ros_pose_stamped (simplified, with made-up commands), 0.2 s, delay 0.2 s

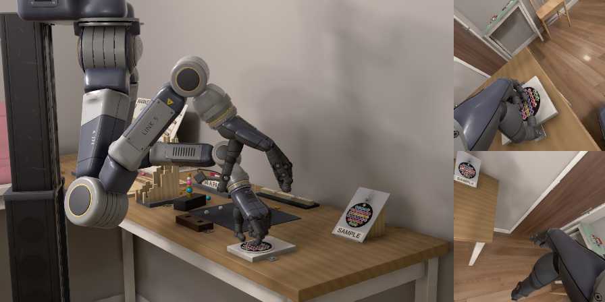R 348 -350 252, 0 0 -100, 100 0 0, 96, tips 15 -12 123, 21 106 124, 4 106 125, -13 107 122, -28 104 102. L 387 -1 16, 0 0 -100, -47 88 0, 18, tips 16 -24 107, 17 -70 108, 6 -44 75, -10 -41 66, -21 -40 59. Base. Camera 182 -1493 528, 10 98 -18, 99 -11 -2
right_pose: {position: {x: 0.3483, y: -0.3499, z: 0.2521}, orientation: {x: -0.707, y: -0.707, z: 0.000, w: 0.002}}
right_gripper: {position: 0.0960}
right_thumb: {thumb_x: 0.0149, thumb_y: -0.0120, thumb_z: 0.1231}
right_index: {index_x: 0.0211, index_y: 0.1056, index_z: 0.1242}
right_middle: {middle_x: 0.0039, middle_y: 0.1063, middle_z: 0.1253}
right_ring: {ring_x: -0.0126, ring_y: 0.1067, ring_z: 0.1216}
right_little: {little_x: -0.0282, little_y: 0.1043, little_z: 0.1022}
left_pose: {position: {x: 0.3869, y: -0.0014, z: 0.0156}, orientation: {x: 0.244, y: -0.970, z: 0.001, w: 0.001}}
left_gripper: {position: 0.0180}
left_thumb: {thumb_x: 0.0165, thumb_y: -0.0238, thumb_z: 0.1068}
left_index: {index_x: 0.0173, index_y: -0.0699, index_z: 0.1075}
left_middle: {middle_x: 0.0063, middle_y: -0.0436, middle_z: 0.0745}
left_ring: {ring_x: -0.0100, ring_y: -0.0406, ring_z: 0.0656}
left_little: {little_x: -0.0213, little_y: -0.0395, little_z: 0.0595}
base: {forward: 0.0000, left: 0.0000, turn_left: 0.000}

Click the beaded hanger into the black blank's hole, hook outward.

right_pose: {position: {x: 0.3479, y: -0.3499, z: 0.2522}, orientation: {x: -0.707, y: -0.707, z: 0.000, w: 0.002}}
left_pose: {position: {x: 0.3928, y: 0.0027, z: 0.0209}, orientation: {x: 0.245, y: -0.970, z: 0.000, w: 0.001}}
left_gripper: {position: 0.0184}
left_thumb: {thumb_x: 0.0165, thumb_y: -0.0237, thumb_z: 0.1068}
left_index: {index_x: 0.0169, index_y: -0.0698, index_z: 0.1077}
left_middle: {middle_x: 0.0063, middle_y: -0.0437, middle_z: 0.0746}
left_ring: {ring_x: -0.0100, ring_y: -0.0407, ring_z: 0.0650}
left_little: {little_x: -0.0217, little_y: -0.0396, little_z: 0.0590}
base: {forward: -0.0001, left: 0.0002, turn_left: 0.000}
